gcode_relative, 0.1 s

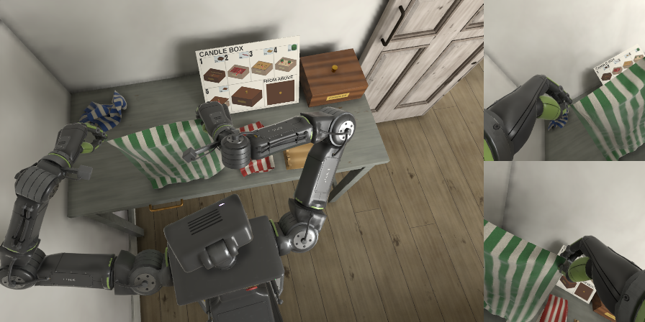R 387 -31 1274, 38 20 -90, 92 2 39, 0, tips 17 44 122, 24 55 125, 5 51 123, -10 43 56, -22 41 51. L 405 256 1285, 32 -32 -89, -91 17 -39, 0, tips 16 -48 121, 24 -52 125, 5 -48 122, -10 -43 56, -22 -42 51. Base. Camera -54 -41 2052, 36 -8 -93, -25 -97 -2

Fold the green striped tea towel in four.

T1 G91 G1 X8.5 Y0.0 Z-7.1
T2 G91 G1 X8.1 Y0.5 Z-7.1
